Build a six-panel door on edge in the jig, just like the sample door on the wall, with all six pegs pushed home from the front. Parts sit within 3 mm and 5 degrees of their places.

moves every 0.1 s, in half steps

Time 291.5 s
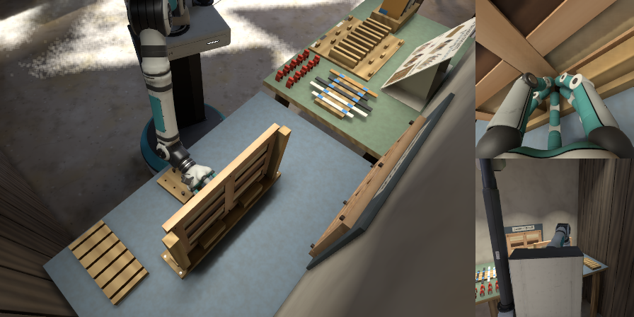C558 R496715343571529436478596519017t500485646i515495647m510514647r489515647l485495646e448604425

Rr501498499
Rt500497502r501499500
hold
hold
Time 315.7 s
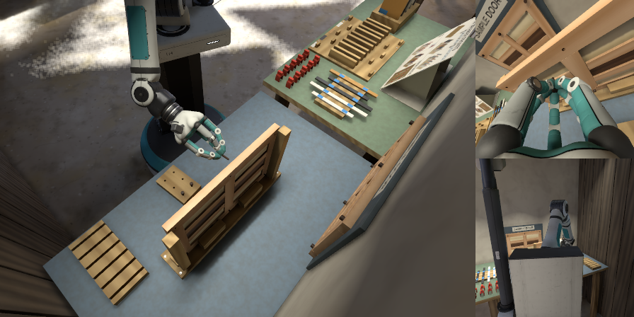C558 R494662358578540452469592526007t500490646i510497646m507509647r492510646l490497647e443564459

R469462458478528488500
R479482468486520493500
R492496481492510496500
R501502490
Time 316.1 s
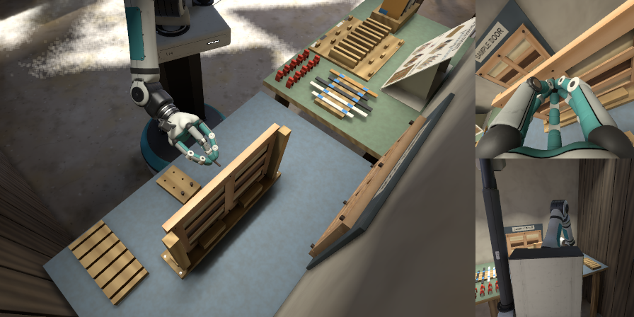C558 R489657350572529437478596519007t500490646i510497646m507509647r492510646l490497647e442564458

R503502498i480505486m487482486r513485487
hold
hold
hold
hold
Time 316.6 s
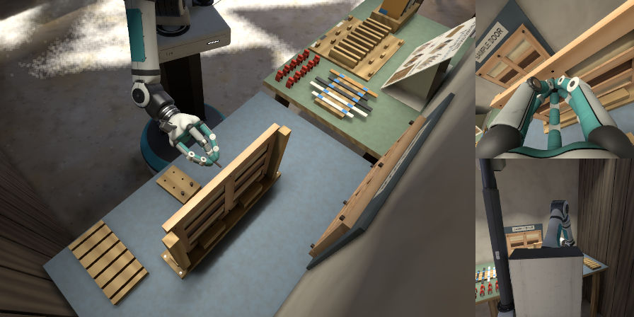C558 R490658350572529437479596519007t500490646i509497646m507509647r493510646l490497647e443564458

R507498493500502500500
R512496485
R513498487
R509500492
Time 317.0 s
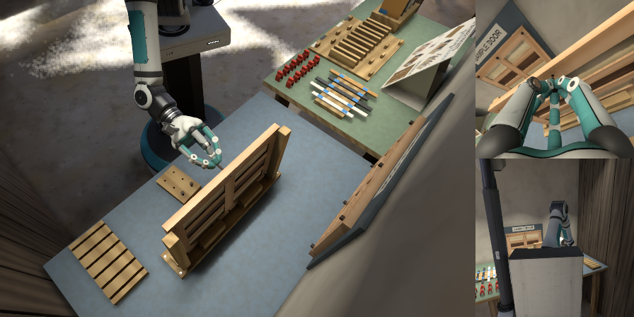C558 R492658347571529436479596519007t500490646i509497646m507509647r493510646l490497647e444565457

R507498496
R503498498
R502500499
hold
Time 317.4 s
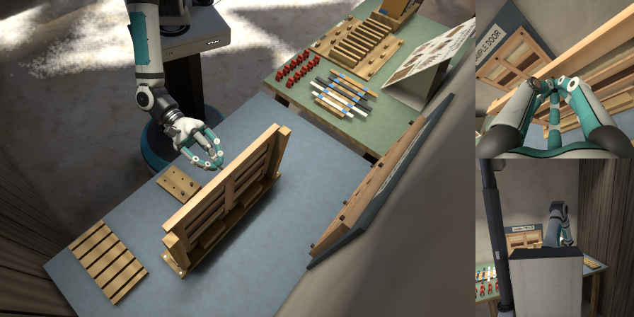C558 R493658346571529436479596519007t500490646i509497646m507509647r493510646l490497647e444565456

R502500499
R503502498
R503500498i480507487m486483486l522506485
R506500498
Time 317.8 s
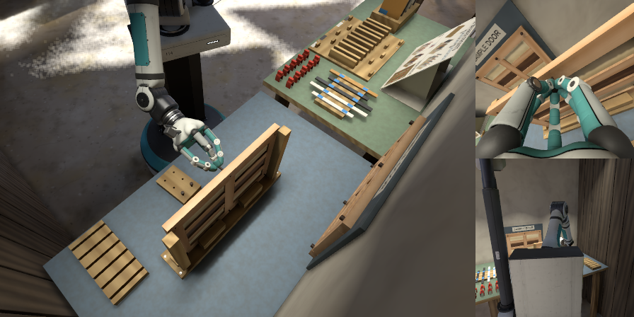C558 R493658346571529436479596519007t500490646i509497646m507509647r493510646l490497647e444566456

hold
hold
R498498501
hold
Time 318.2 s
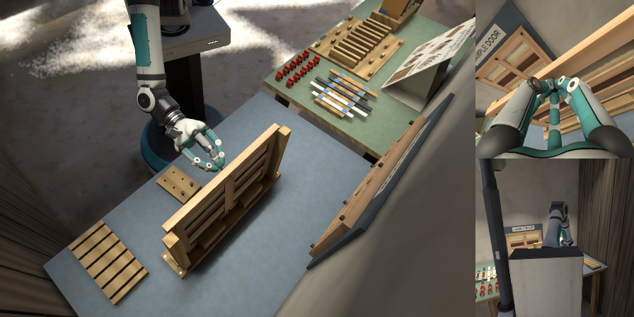C558 R494658346571528436479596519007t500490646i510497647m507509647r492510646l490496647e445566455

hold
hold
R501500502t500514491i481505487m487484487r512486488l521506486
R503500501t500513492i482505488m487485488r512487489l520506487
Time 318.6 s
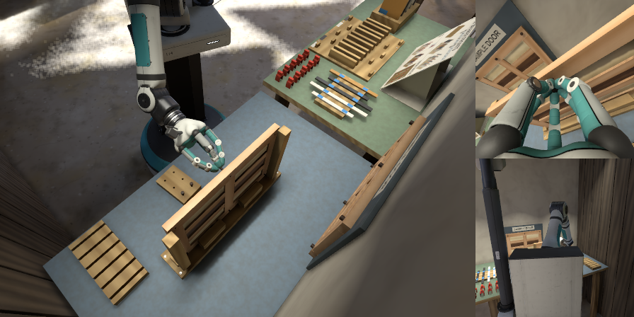C558 R494658346571529436479596519007t500490646i510497647m507509647r492510646l490496647e445566455

R505500497
R507500496i483505489r511487490l519506488
R508500494t500512493m488486489
R508498494r511488490
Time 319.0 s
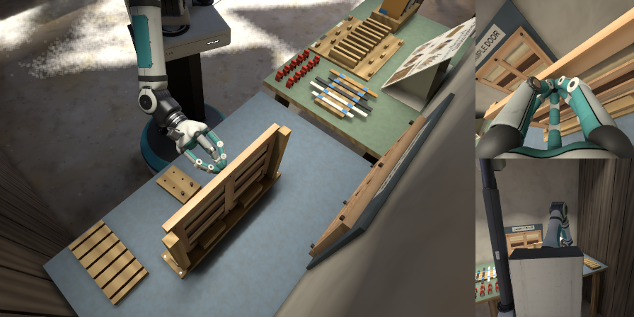C558 R495658344571528436479596519007t500490646i509497646m507510647r492510646l489496647e445567454

Rl518506488
Ri484504489
hold
hold
Rt500506497i492502496m494493495r506494496l510503495
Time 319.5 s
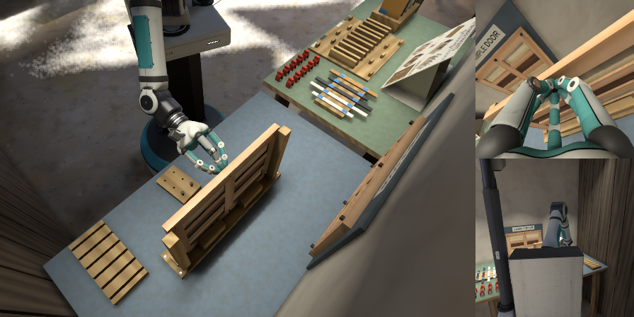C558 R496658344571529436479596519007t500490646i509497646m507510647r492510646l489497647e445567454

Rt500501500i500500501m500499500r500499500l501500500
R500500500t500499500m500501500r500501500l499500500
Ri500500499r500500499
Rt500500499i500500499m500500499r500501499l499500499
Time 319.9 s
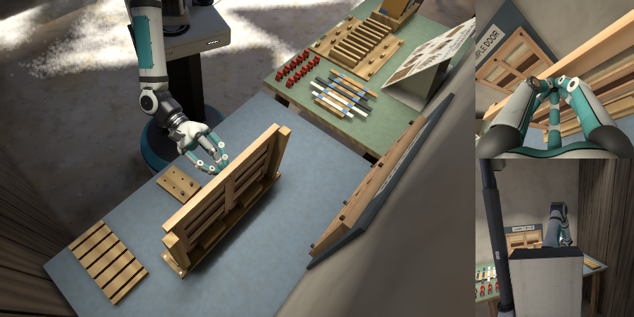C558 R496658344571529436479596519011t500488647i511496648m508511648r491512647l488496648e446567454

Rt500499499i501500499m500501499r500501499
Rt500497499i503499499m502503499r498503499l497499499
Rt500496499i503499499r498502500l497499499
Rl497499500
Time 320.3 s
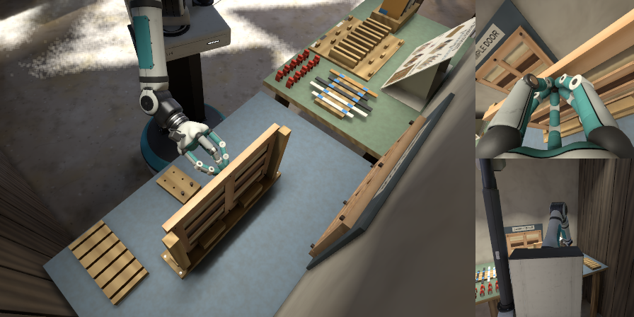C558 R496659344571529436479596519014t500486646i513496646m509513647r490513646l486496646e446567454

Rt500498500m501500500r500500501l499499500
Rt500500501
Ri501500501m500499500r501499500
R496498505
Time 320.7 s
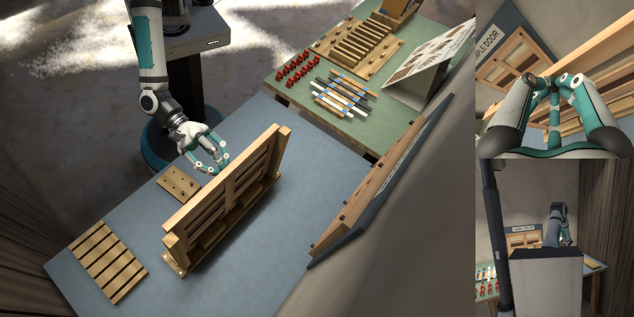C558 R496658344571529436479596519017t500484646i515495646m510513646r490514647l484495646e446567454

R491498508r501499500
R488498511
R487498513
R489492512
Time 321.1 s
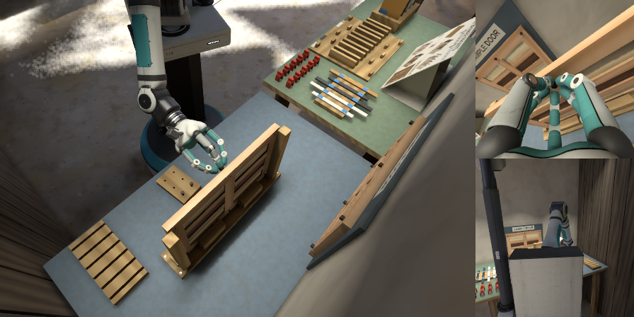C558 R494658346571529436479596519016t500484647i516495647m510513646r490513647l484495646e445566455

R493482507
R498480501
R503486498
R508494494
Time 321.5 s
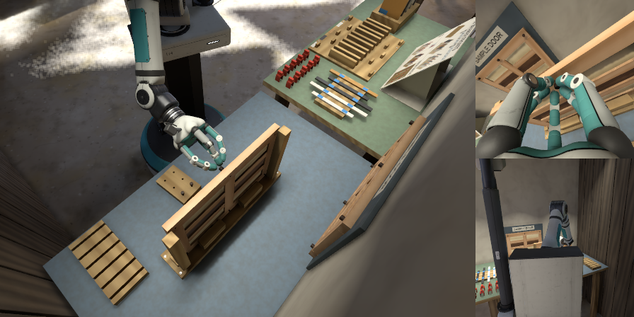C558 R494655346571529436479596519016t500484647i516495647m510513646r490513647l484495646e444565457

R509498492
R509498492
R507498496
R505498497
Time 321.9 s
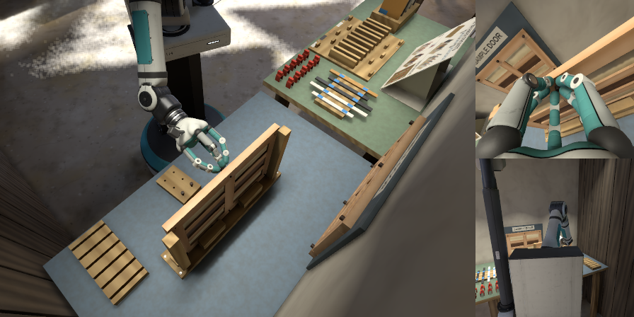C558 R495655344571529436479596519016t500484647i516495647m510513646r490513647l484495646e445565456

R505498497
R505498497
hold
Ri500499500
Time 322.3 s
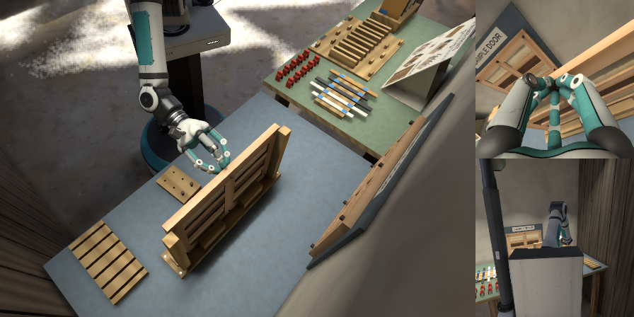C558 R496655343571529436479596519016t500484647i515496647m510513646r490513647l485495646e446566456

Rl500500501
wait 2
R494496506t500496500i504498500m502503500r498503500l496499501
R489494512t500493500i508496500m504505500r496506500l492498501
R481492522501496502500t500490500i510497500m505508500r494508500l489497500
R479490533503492505500t500491500i509497500m505508500r494508500l491497499
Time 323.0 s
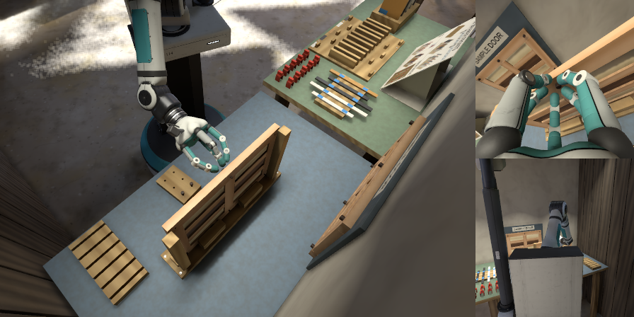C558 R495655345572529436478596519024t500479647i519493646m512516646r488516646l481494647e445564457

R487496545507482510500
R498506554512472514500r498503500l497499500
R507526558517464522500
R511544555520458530500
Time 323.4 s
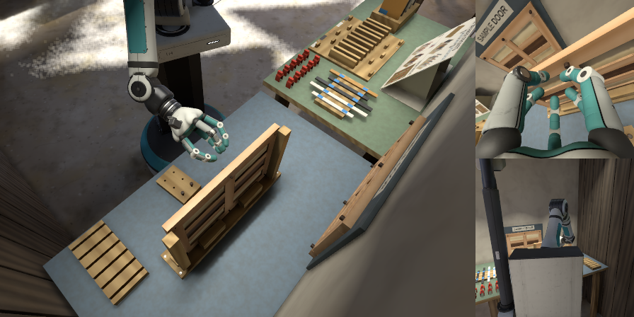C558 R494656355577539450468592521040t500472647i526491646m516523646r484523646l474491646e443562461

R510564551522456536500
R501580545521458542500
R491588540518462545500
R482588534515464548500
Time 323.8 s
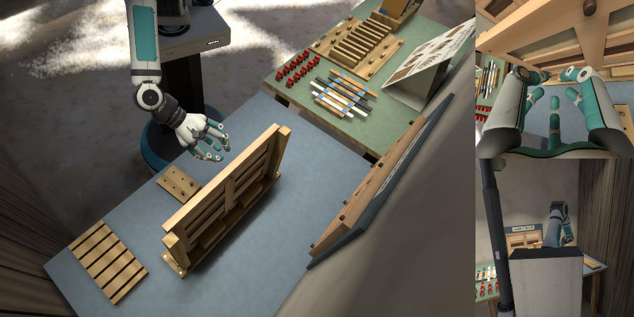C558 R495674367571568485434573519040t500472647i527491646m516523646r483523646l473491647e445566455

R468586524513466552500
R457582515510466554500
R447576504507468553500
R441568491502470554500
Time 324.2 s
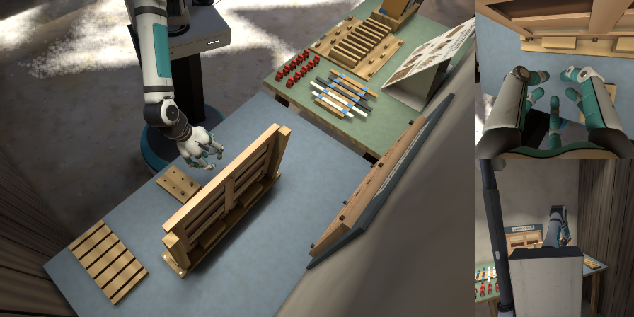C558 R485693371542590505409542504040t500472647i527491646m516523646r483523646l473491647e449573447

R435558479497472557500
R433550468493474558500
R437544460487474557500
R443538454485474556500
